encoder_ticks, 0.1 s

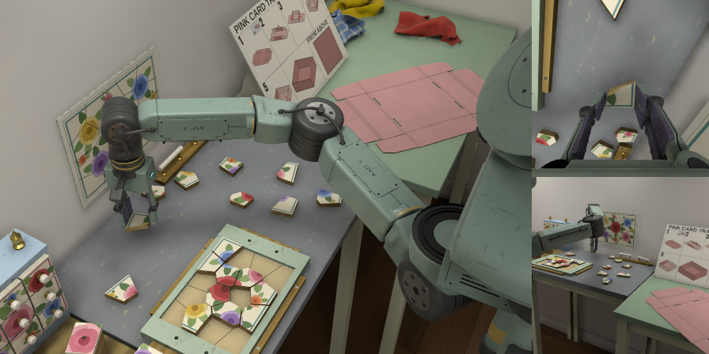R joints 34 101 -87 73 -80 96 -69, 836 30 61, 0 0 -100, 95 32 0, 46. Torso joints 569. Base. Camera 176 680 976, 36 -65 -67, -88 -48 -1
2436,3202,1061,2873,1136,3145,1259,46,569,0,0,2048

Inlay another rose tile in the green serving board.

2464,3204,1087,3008,1149,3149,1168,40,569,0,0,2048
